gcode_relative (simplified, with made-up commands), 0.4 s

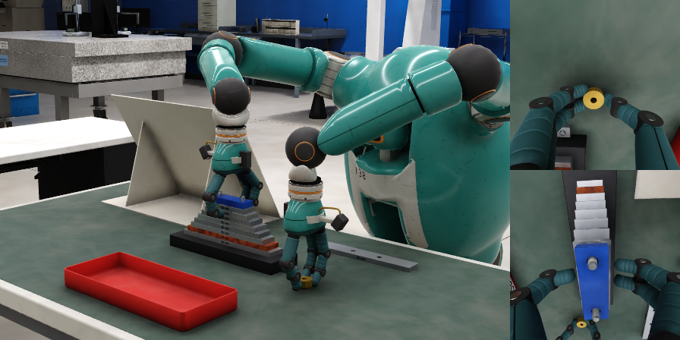R 532 -30 82, -1 0 -100, -98 -18 1, 47, tips 0 -33 129, 12 32 131, -12 31 130. L 545 192 16, 1 1 -100, 98 18 1, 18, tips 0 18 145, 12 -17 146, -12 -17 146. Base. Camera 1454 1155 499, -62 -75 -21, -77 64 1

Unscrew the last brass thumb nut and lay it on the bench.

T1 G91 G1 X-0.5 Y0.4 Z-16.0 A0.0 B0.0 C0.0 S47.3
T2 G91 G1 X0.0 Y0.0 Z0.0 A0.0 B0.0 C0.0 S3.2
T2 M100 (thumb) 0.0 -1.9 0.0
